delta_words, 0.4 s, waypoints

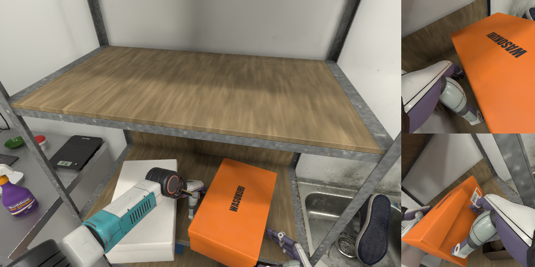R 191 659 296, -89 23 39, 40 0 92, 93, tips 14 -10 122, 21 103 119, 4 105 123, -13 106 120, -28 101 98. L 1 662 434, 25 94 -23, -40 -11 -91, 93, tips 15 10 122, 21 -104 119, 4 -105 123, -12 -106 119, -28 -102 98. Camera 720, 0 62 78, 100 0 0

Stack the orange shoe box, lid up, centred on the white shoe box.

R left 15 down 6 away 7 tipaway 0t500500500r500500500l500500500 L right 13 down 4 near 7 tipaway 0t500499499i500500500r500500500l500500500
